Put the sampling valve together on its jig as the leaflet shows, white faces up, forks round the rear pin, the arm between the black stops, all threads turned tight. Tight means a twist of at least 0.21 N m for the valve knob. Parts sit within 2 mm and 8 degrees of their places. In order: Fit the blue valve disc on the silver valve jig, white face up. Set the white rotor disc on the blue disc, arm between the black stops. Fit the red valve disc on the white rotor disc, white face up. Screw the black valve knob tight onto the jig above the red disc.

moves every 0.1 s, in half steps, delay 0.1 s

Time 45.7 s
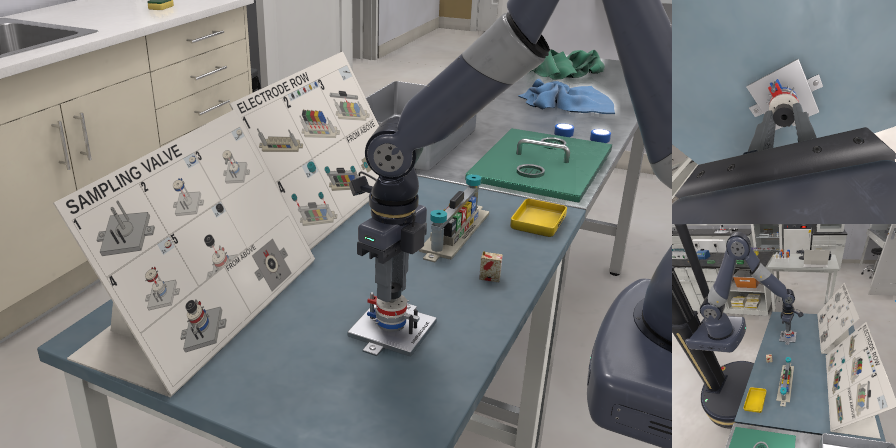C527 R518646480499600500570500571028e570522464

R502502501500620500500
R502502501500618500500
R502502501500618500500
R502502501500616500500
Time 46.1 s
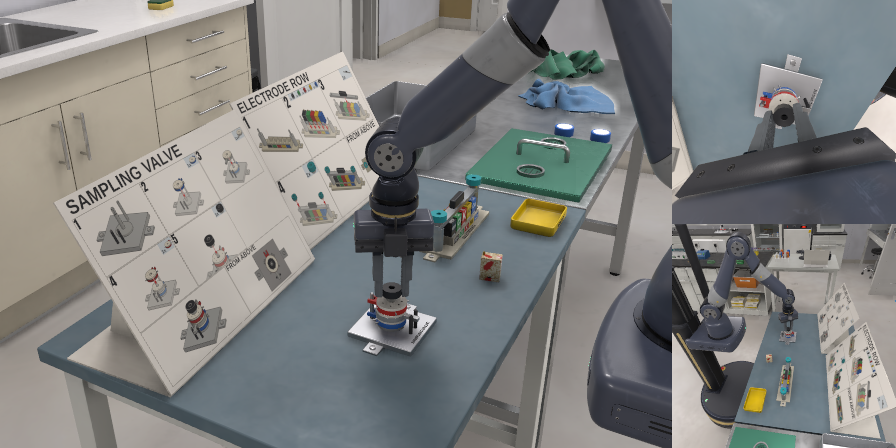C527 R518646480499600500600501492028e570522464

R503502499500620500500
R503502499500618500500
R503502499500618500500
R502502501500616500500
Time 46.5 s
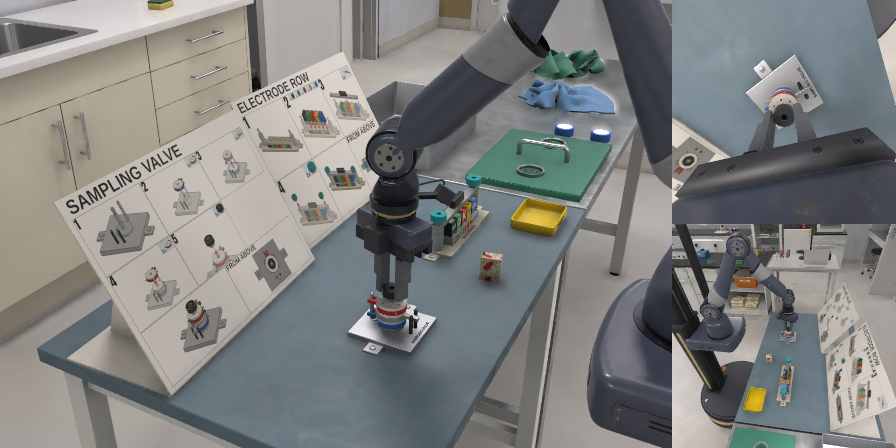C527 R518646480499600500557501418028e570522464

R502502501500598500500
R502500501500578500500
R502500501500544500500
hold
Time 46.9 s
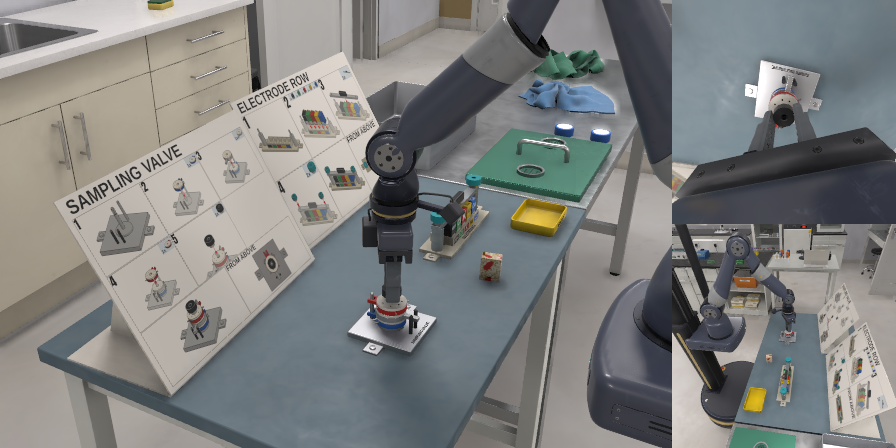C527 R518646480499600500495500400028e570522464

hold
R502500501500500500510
R502498501500496500509
R502498501500472500500
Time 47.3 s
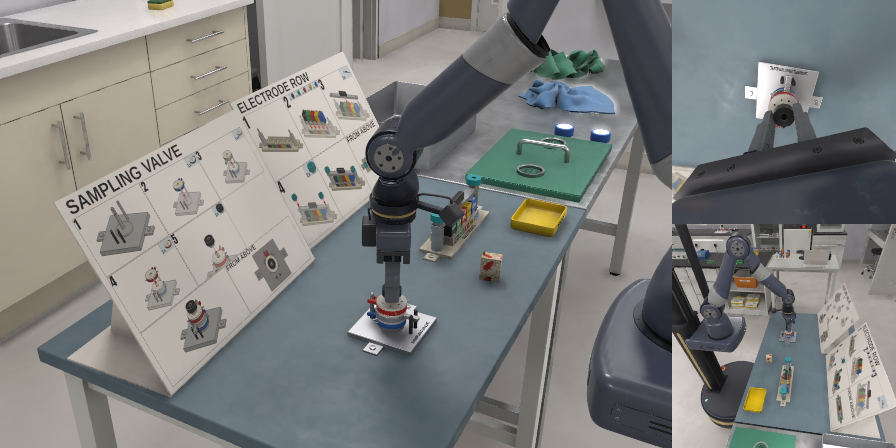C527 R518646480500600500494500400032e570522464

R502498501500442500500
R500498500500412500500
R500498500500394500500
R503500499500386500500
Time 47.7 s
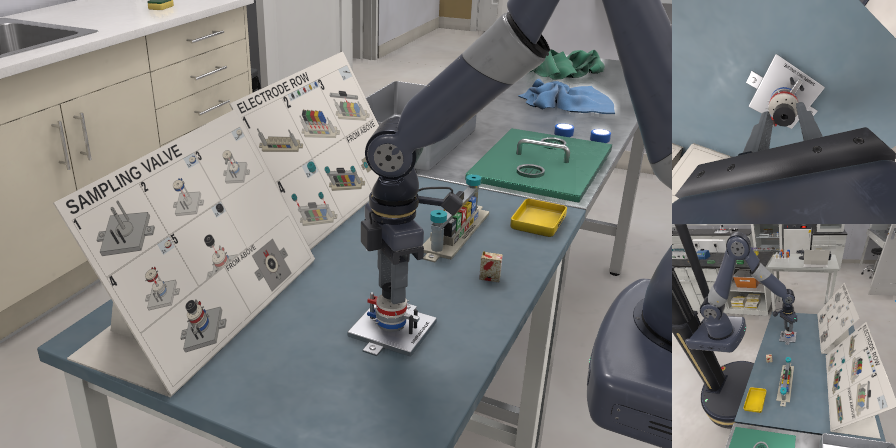C527 R518646480500600500542501409037e570522464

R503500499500384500500
R502498501500384500500
R501498503500382500500
R502498501500382500500
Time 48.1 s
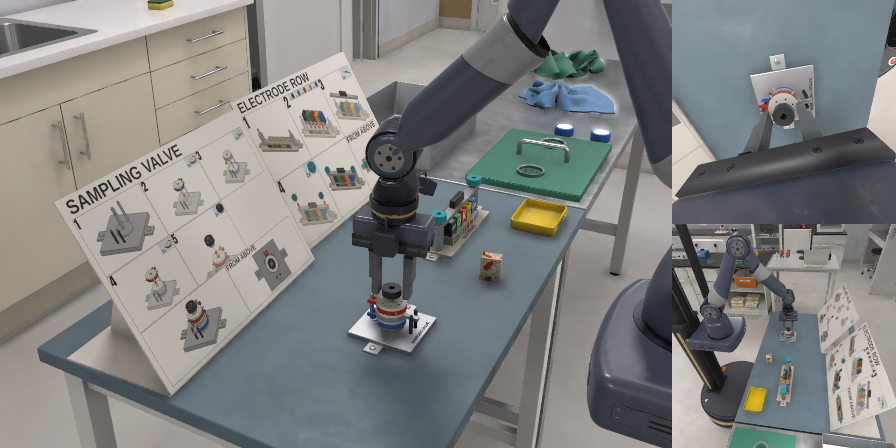C527 R518646480500600501597501474037e570522464

R502500501498386499500
R502500501498384499500
R502498501500382500500
R503498499500382500500
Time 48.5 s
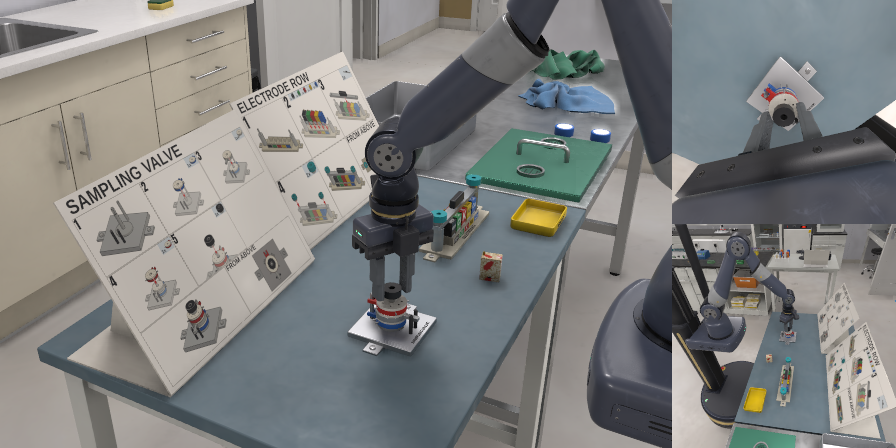C527 R518646480500600500583500556037e570522464

R503498499500384500500
R500500500500382500500
R500498500500382500500
R502498501500384500500
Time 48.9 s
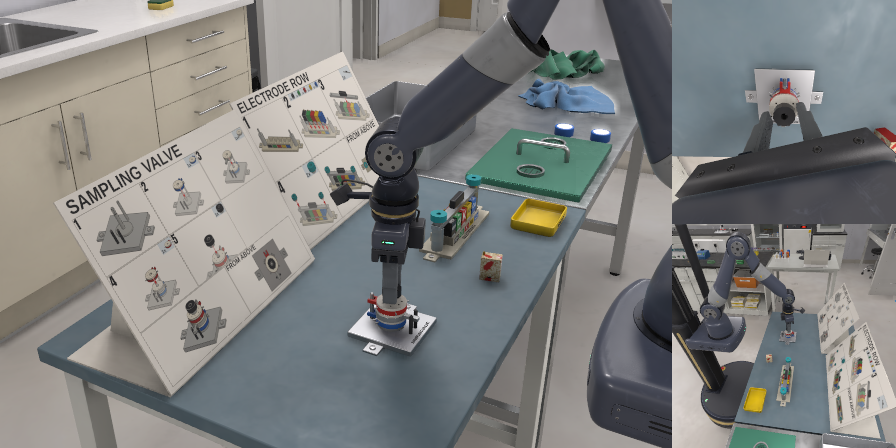C527 R518646480500600500509500600037e570522464

R502498501500386500500
R502500501500384500500
R502500501500382500500
R502498501500384500500
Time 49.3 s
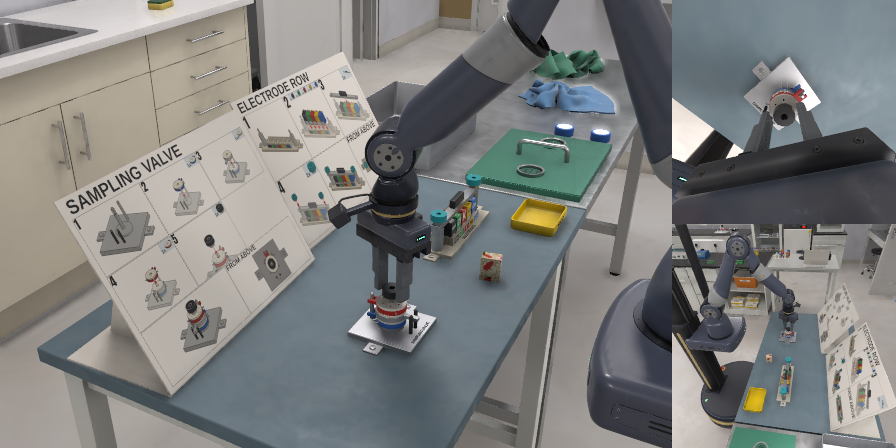C527 R518646480500600500430500571037e570522464

R502498501500382500500
R502498501500384500500
R502500501500384500500
R502498501500384500500
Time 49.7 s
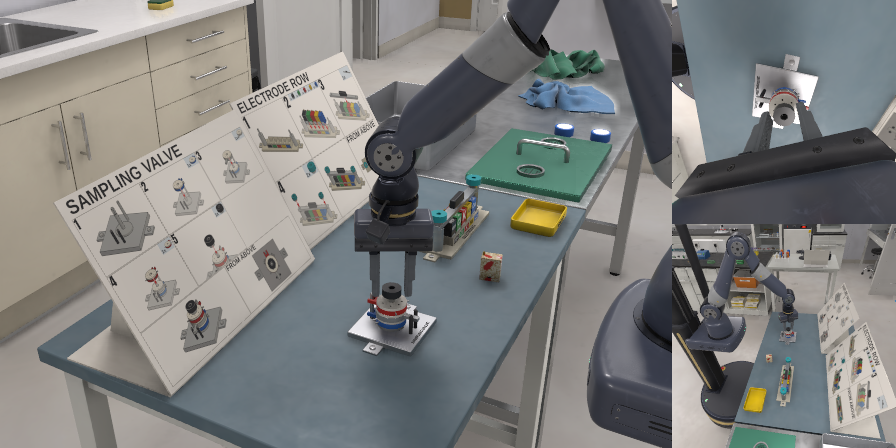C527 R518646480500600500400500492037e570522464

R502498501500386500500
R502498501500404500500
R502500501500428500479
R502500501500458500500
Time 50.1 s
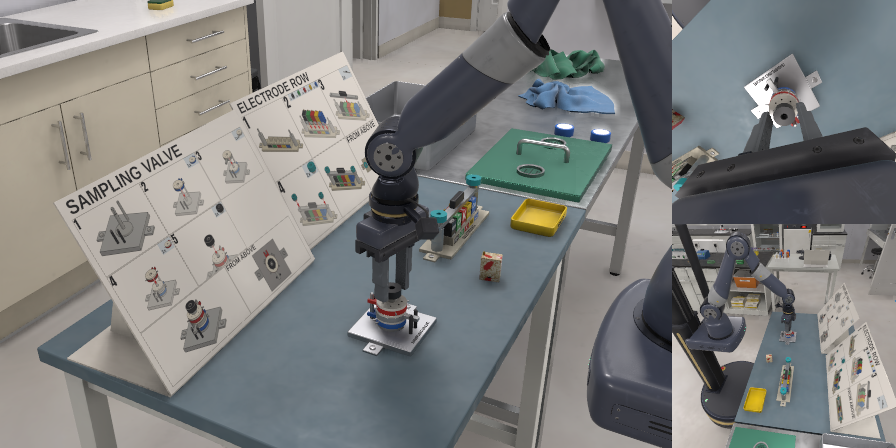C527 R518646480500600501434500425036e570522464

R502502501500490500500
R502502501500528500500
R502502501500560500500
R502502501500588500500
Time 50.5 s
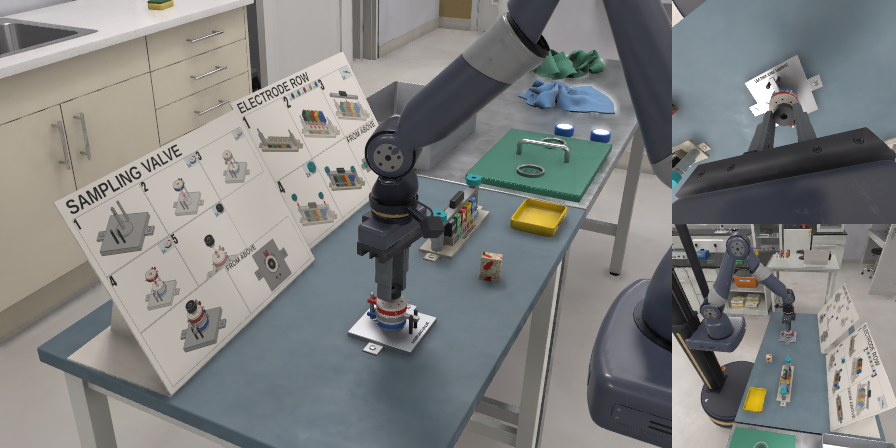C527 R518646480500600501432500426028e570522464

R502502501500606500500
R502502501500616500500
R502502501500620500500
R502502501500618500500
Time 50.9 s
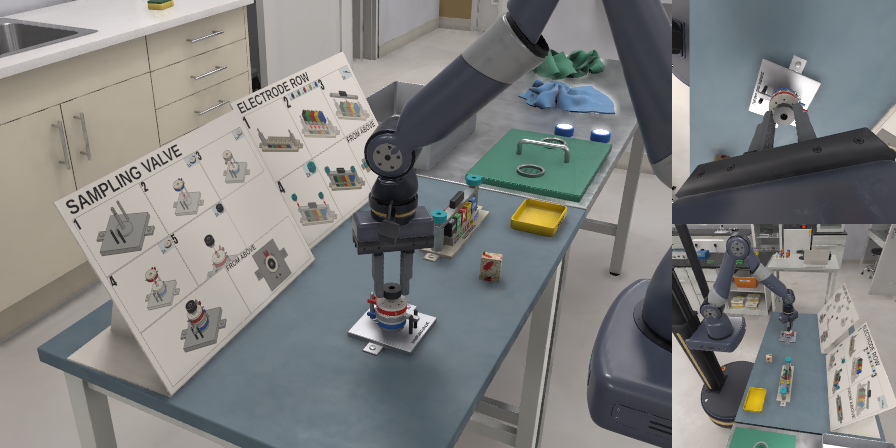C527 R518646480500600500400500496028e570522464

R502502501502618501500
R502502501502618501500
R502502501500618500500
R502502501500618500500
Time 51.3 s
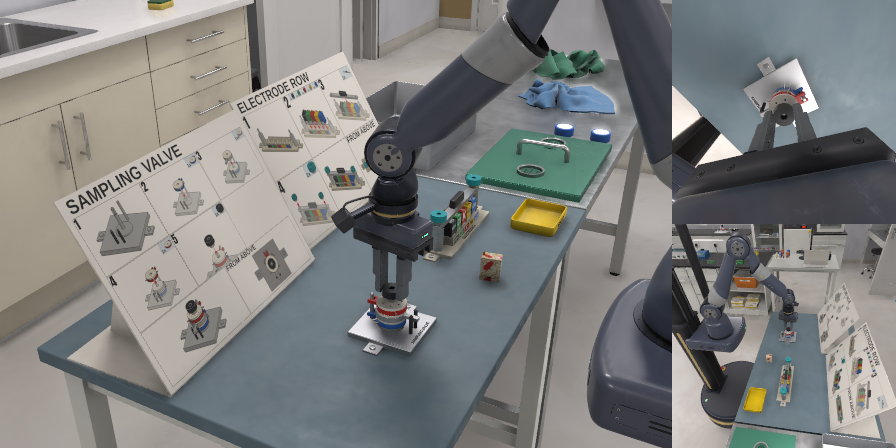C527 R518646480500600500432500573028e570522464

R502502501502622501500
R502502501502620501500
R502502501502618501500
R502502501502618501500
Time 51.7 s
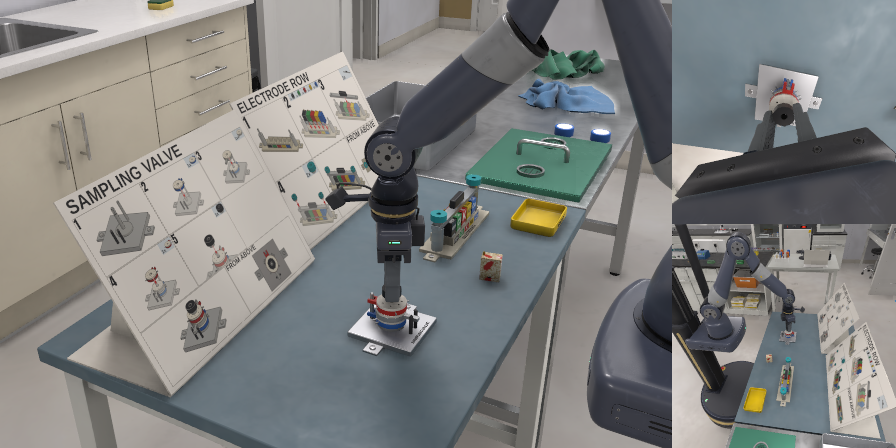C527 R518646480500600500513500599028e570522464

R502502501502620501500
R502502501500620500500
R502502501500618500500
R502502501502620501500
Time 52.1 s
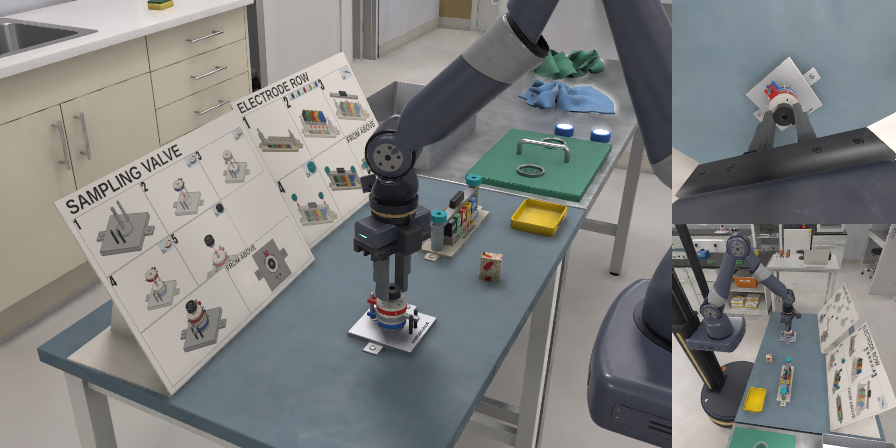C527 R518646480500600500584500554028e570522464

R502502501500620500500
R502502501500620500500
R502502501500618500500
R502502501500620500500
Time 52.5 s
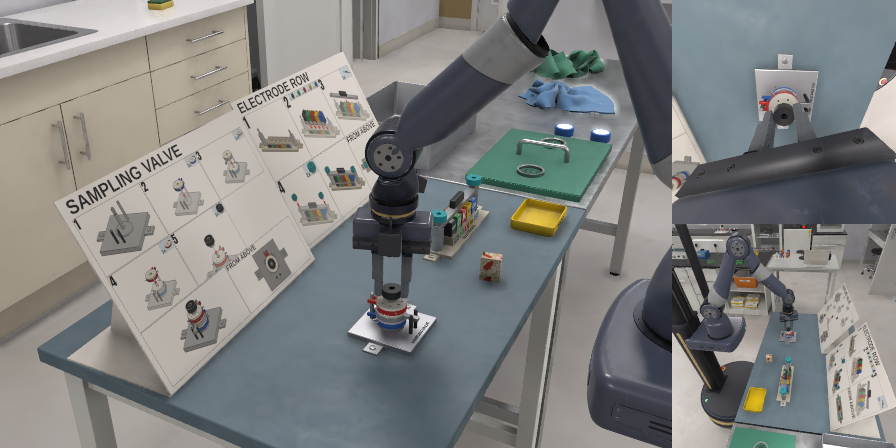C527 R518646480500600500596500470028e570522464

R502502501500622500500
R502502501500618500500
R502502501500614500500
R502502501500600500500
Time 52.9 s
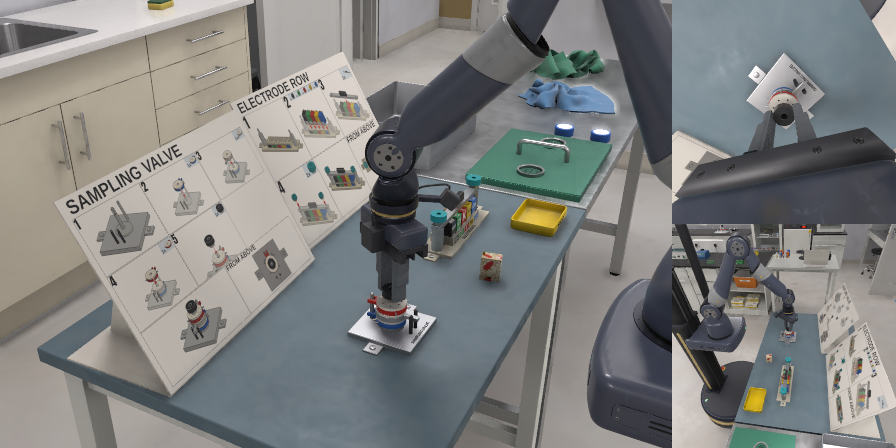C527 R518646480500600500539500408028e570522464

R502502501500580500500
R502500501500546500500
hold
hold
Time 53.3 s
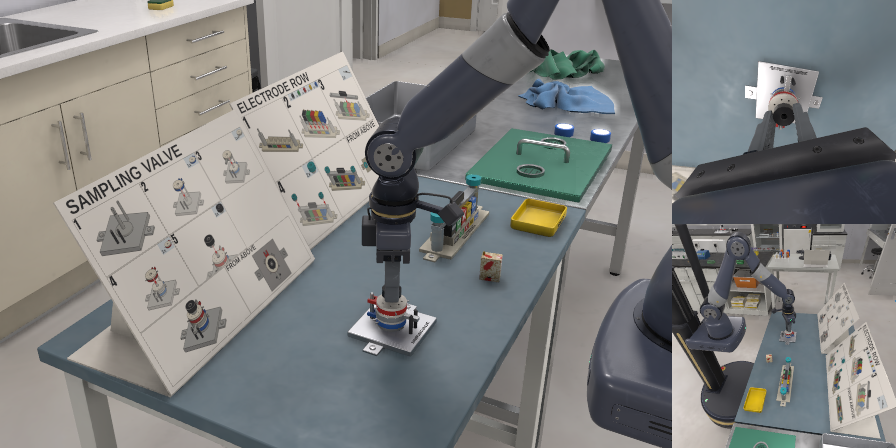C527 R518646480500600500493500400028e570522464

hold
R502500501500502500510
R502498501500496500509
R502498501500470500500
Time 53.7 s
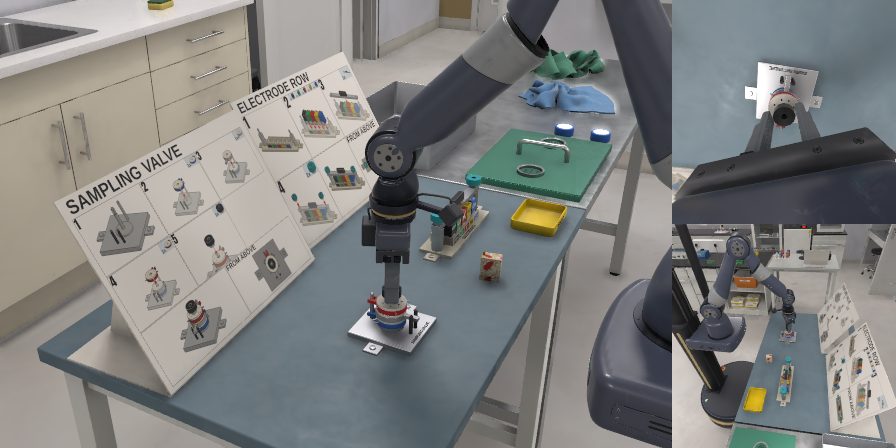C527 R518646480500600500492500400037e570522464

R502498501500442500500
R502500501500414500500
R501498498500394500500
R501498498500386500500
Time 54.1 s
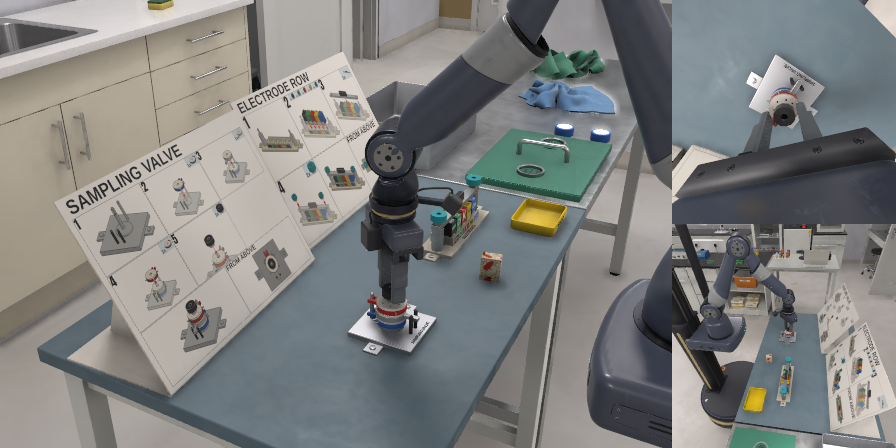C527 R518646480500600500542500409037e570522464

R502498501500384500500
R502500501500384500500
R502500501500386500500
R502500501500382500500
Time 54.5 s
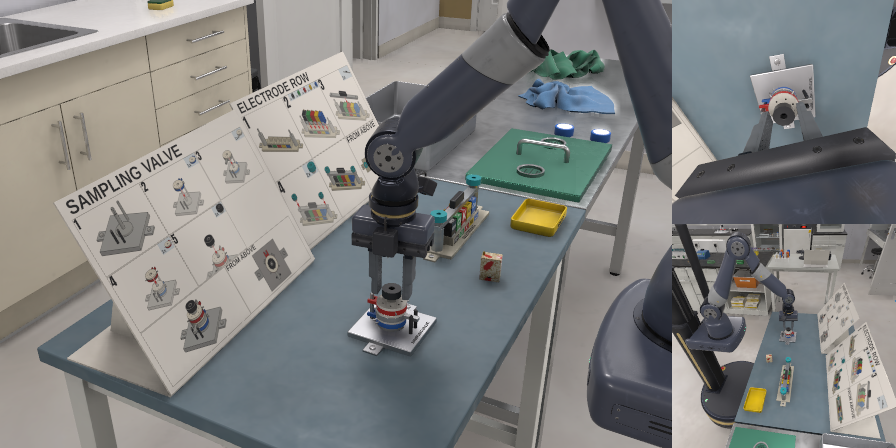C527 R518646480500600501596500473037e570522464

R502498501498384499500
R502498501498384499500
R502500501500382500500
R502500501500386500500
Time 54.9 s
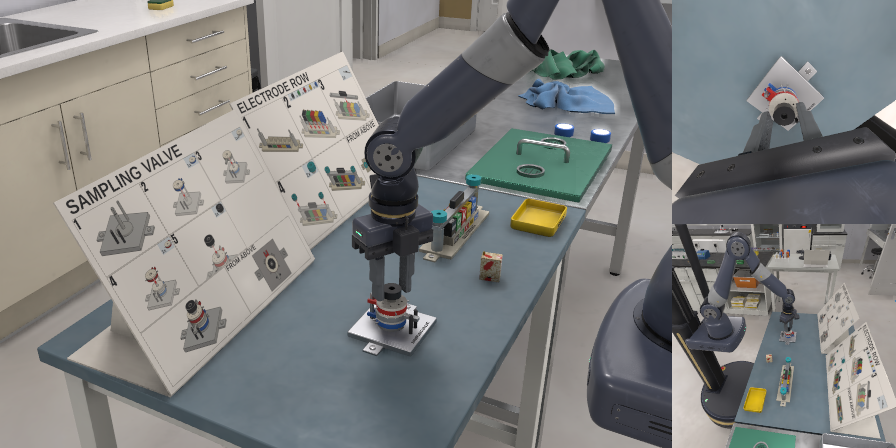C527 R518646480500600500583500556037e570522464

R502498501500384500500
R502498501500384500500
R502498501500384500500
R502500501500382500500
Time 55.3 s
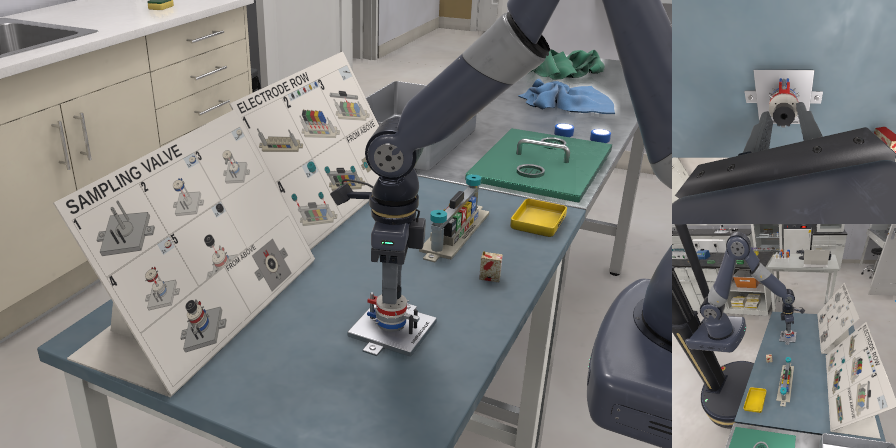C527 R518646480500600501511499599037e570522464

R502500501500382500500
R502498501500386500500
R500498500500386500500
R500498500500384500500
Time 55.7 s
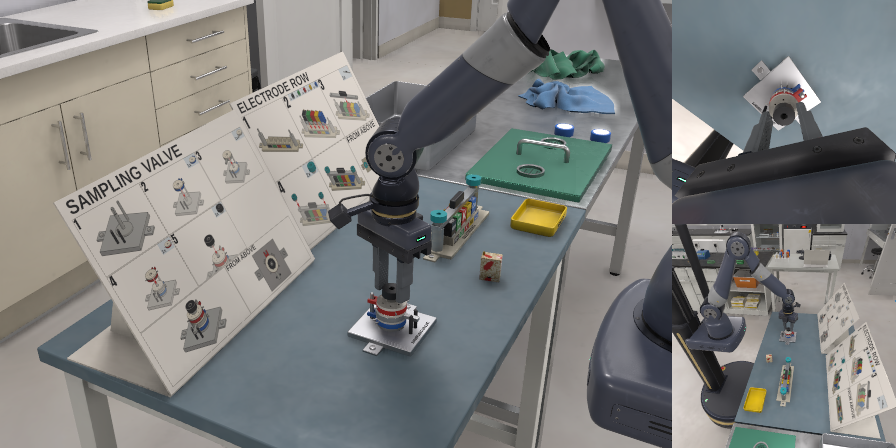C527 R518646480499600500430499572037e570522464

R503500499500384500500
R502500501500382500500
R502498501500382500500
R502498501500382500500
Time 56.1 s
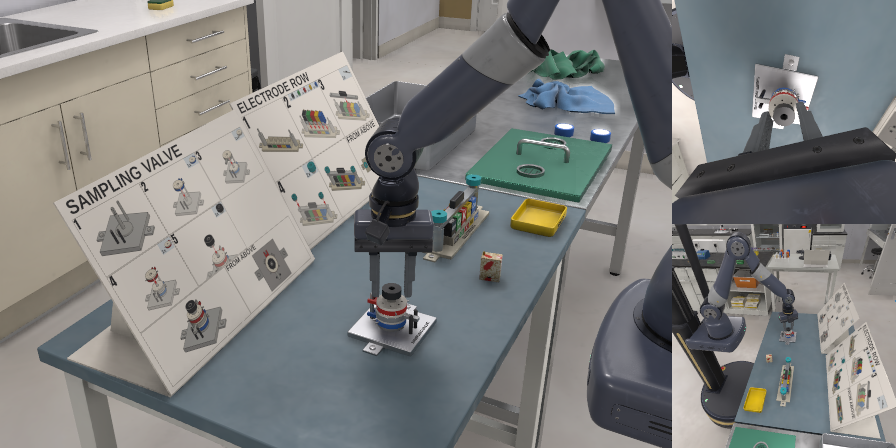C527 R518646480500600500400500493037e570522464

R502498501500386500500
R502500501500402500500
R502500501500426500479
R503500499500460500500
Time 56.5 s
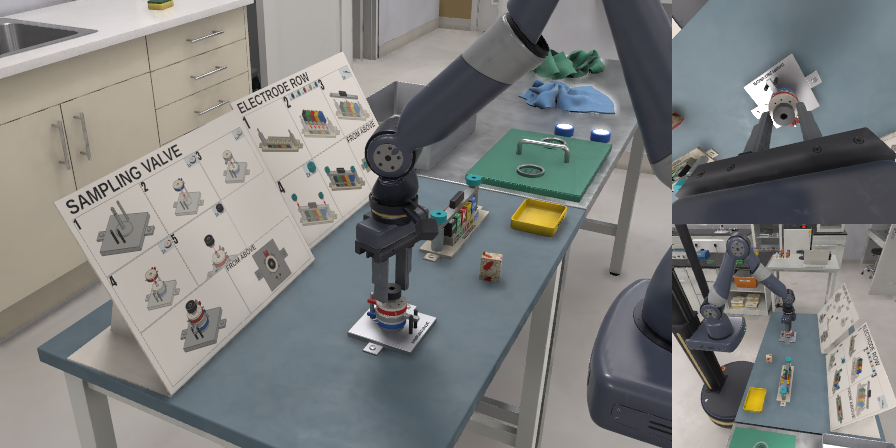C527 R518646480500600500434500425037e570522464

R503500499500490500500
R502500501500526500500
R502502501500560500500
R502502501500588500500
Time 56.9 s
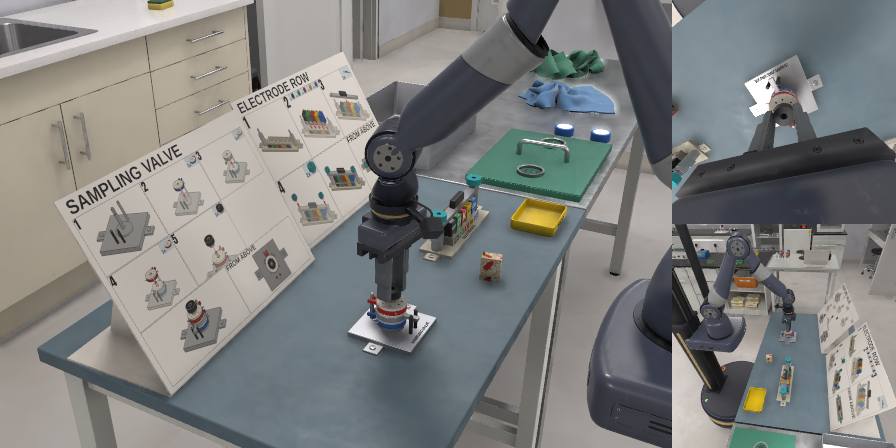C527 R518646480500600500432500426028e570522464

R502502501500608500500
R502502501500614500500
R502502501500618500500
R502502501500618500500
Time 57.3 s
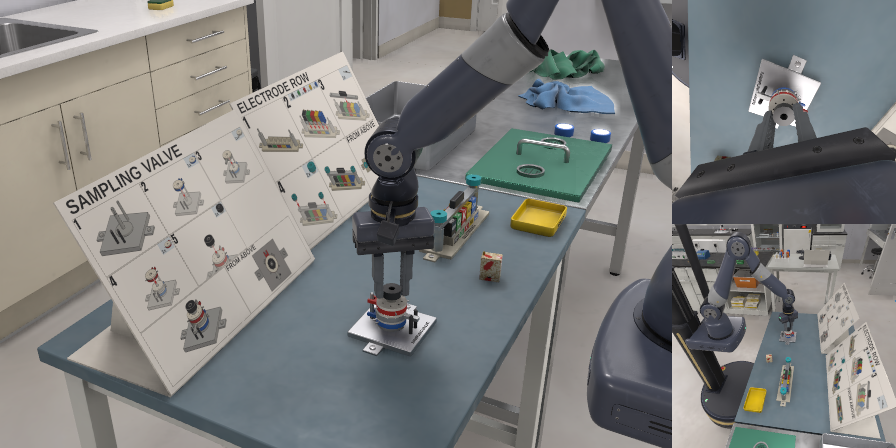C527 R518646480500600500400500496028e570522464

R502502501500618500500
R502502501502616501500
R502502501502618501500
R502502501500618500500
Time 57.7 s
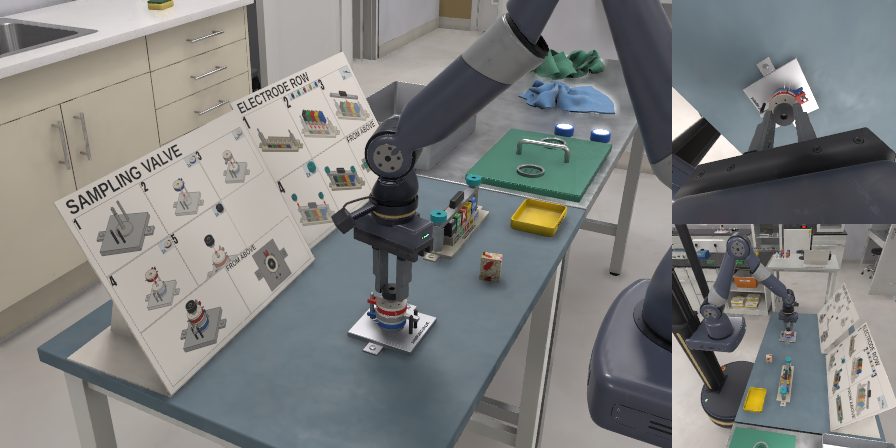C527 R518646480500600500433500574028e570522464

R502502501500618500500
R502502501502618501500
R502502501502620501500
R502502501500618500500
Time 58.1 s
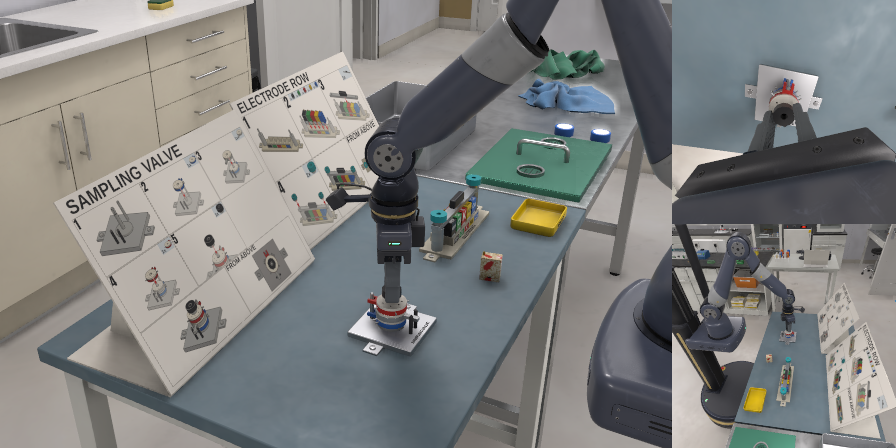C527 R518646480500600500514500599028e570522464

R502502501500618500500
R502502501500616500500
R502502501502618501500
R502500501502618501500
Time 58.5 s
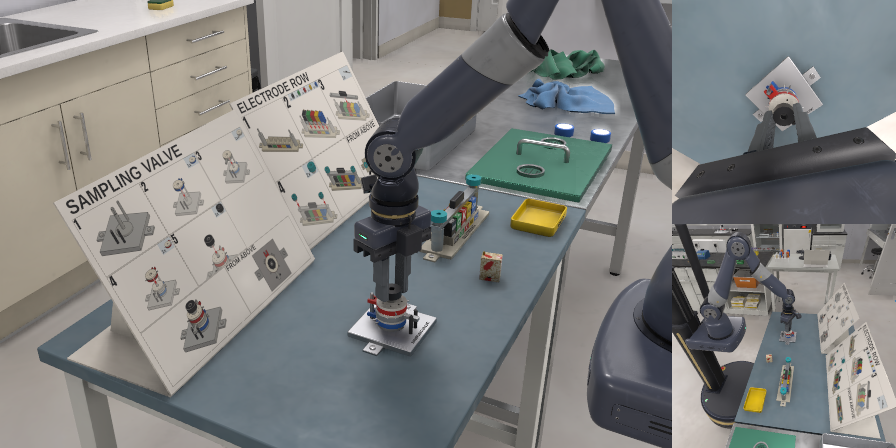C527 R518646480500600500585500553028e570522464

R502500501500618500500
R502500501500618500500
R502500501500618500500
R502500501500616500500
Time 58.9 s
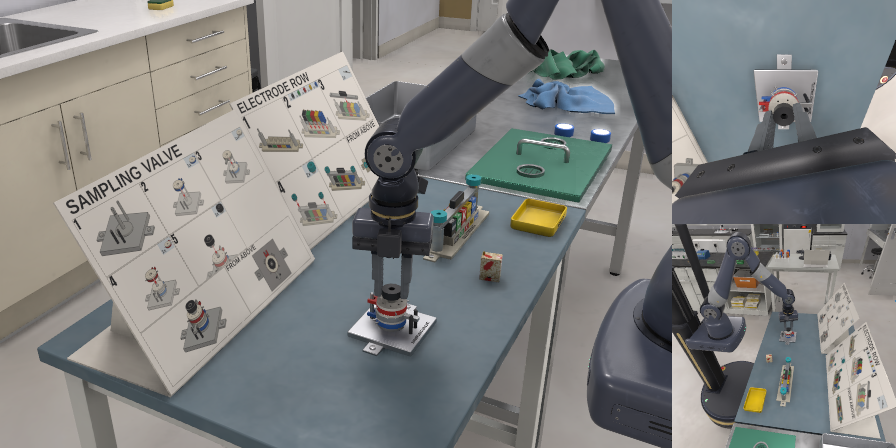C527 R518646480500600500595500468028e570522464

R502500501500616500500
R502500501500616500500
R502500501500612500500
R502500501502596501500
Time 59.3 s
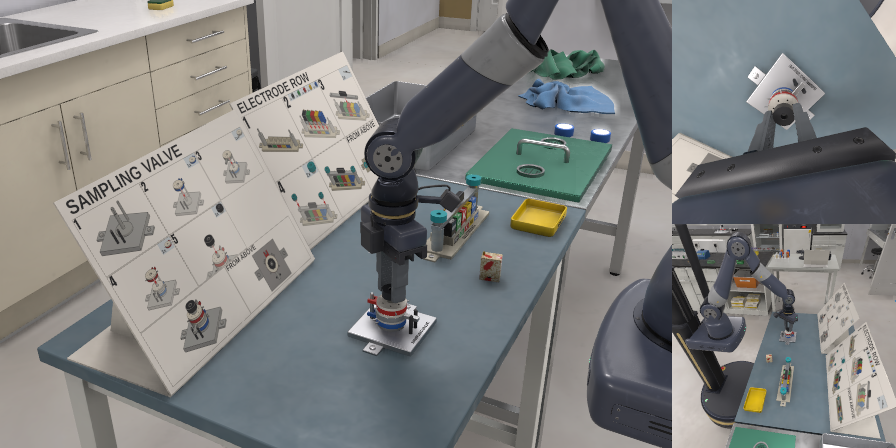C527 R518646480500600500537500407028e570522464

R502500501502576501500
R502500501500544500500
hold
hold
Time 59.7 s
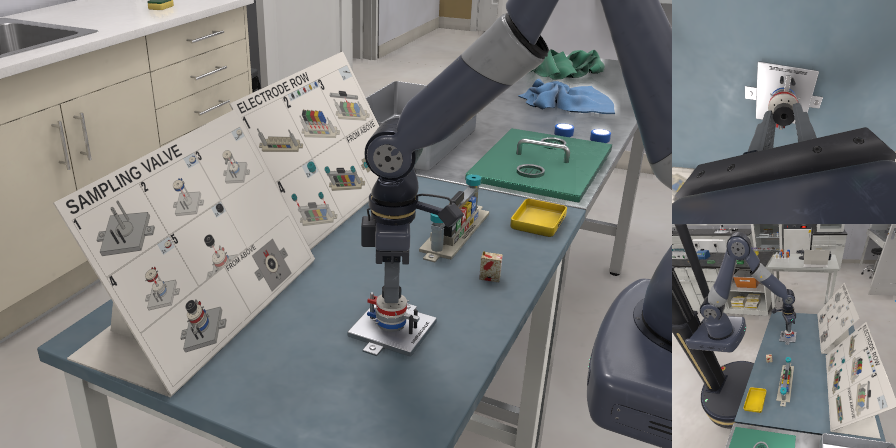C527 R518647480500600500491500400028e570522464

R502500501500500500510
R502498501500494500509
R502498501500470500500
R502498501500442500500
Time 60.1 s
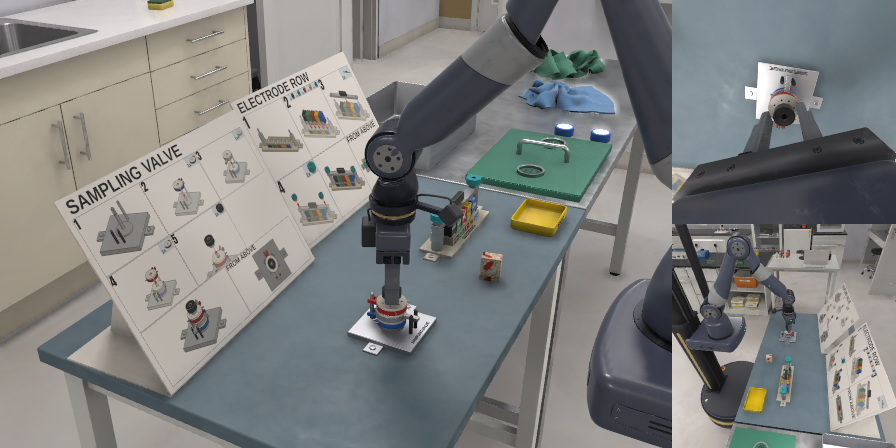C527 R518646480500600500496500400037e570522464

R503498499500412500500
R501498498500394500500
R502498501500386500500
R502500501500386500500
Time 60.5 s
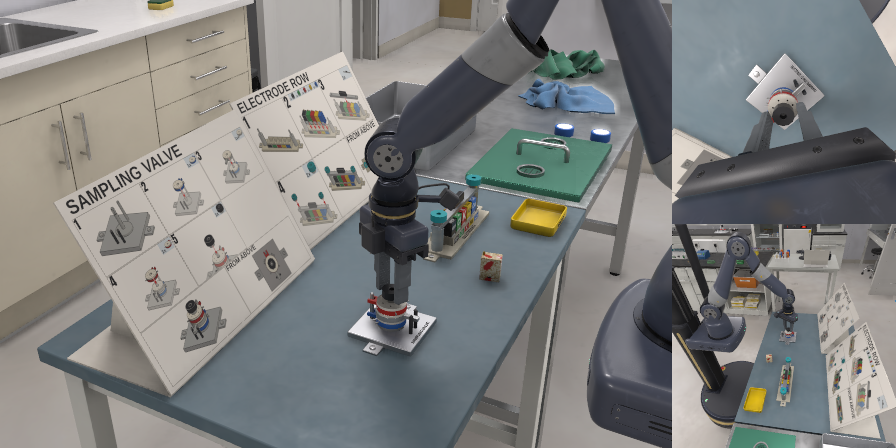C527 R518646480500600500560500420037e570522464

R502500501500384500500
R502500501500382500500
R502498501498384499500
R502498501498384499500
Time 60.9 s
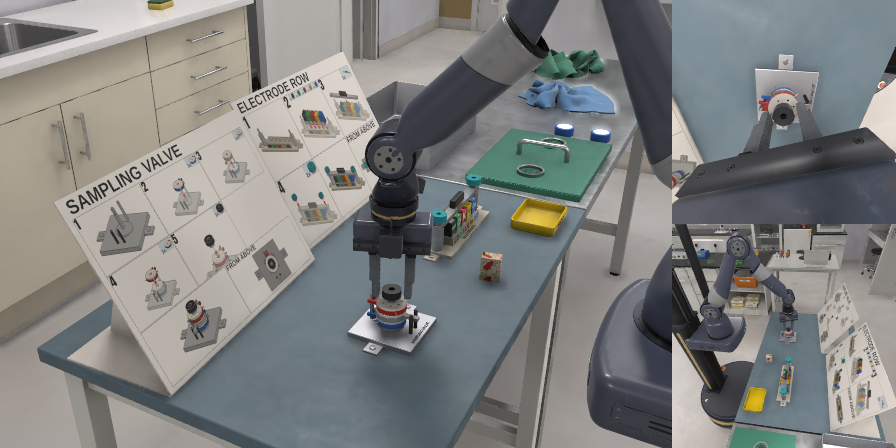C527 R518647480500600501600500494037e570522464

R502498501500382500500
R502500501500384500500
R500500500500384500500
R502500501500386500500
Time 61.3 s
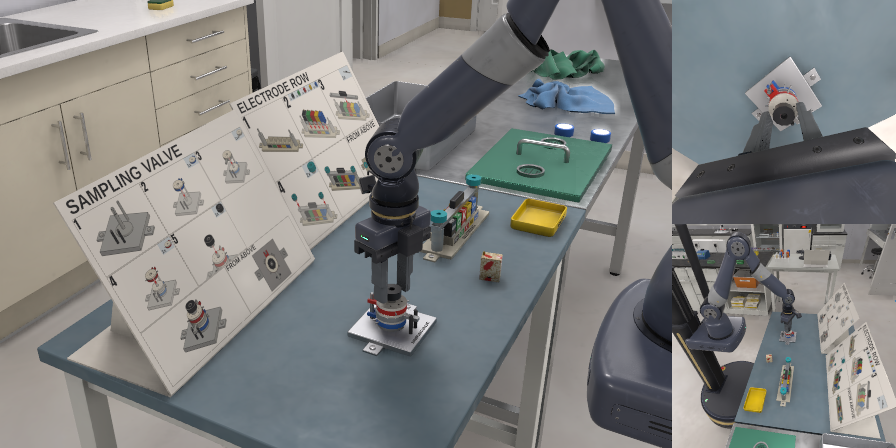C527 R518646480500600501569500573037e570522464

R502498501500384500500
R502498501498382499500
R502498501498384499500
R502500501500386500500
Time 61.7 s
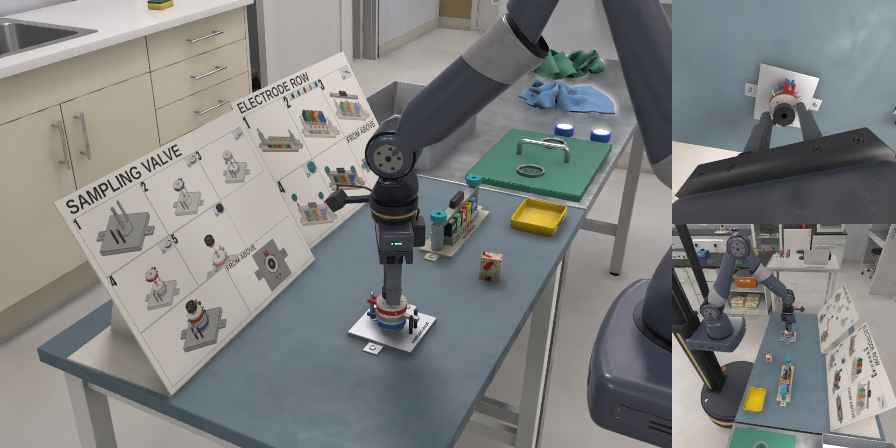C527 R518646480500600500488500599037e570522464

R502498501500384500500
R502498501500384500500
R500498500500384500500
R503500499500382500500
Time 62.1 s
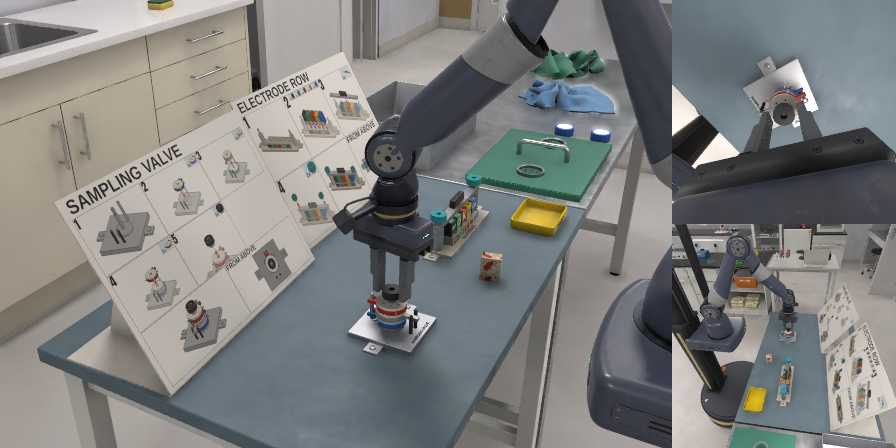C527 R518646480500600500417500556037e570522464

R503500499500382500500
R502498501500386500500
R502498501500384500500
R502500501500386500500
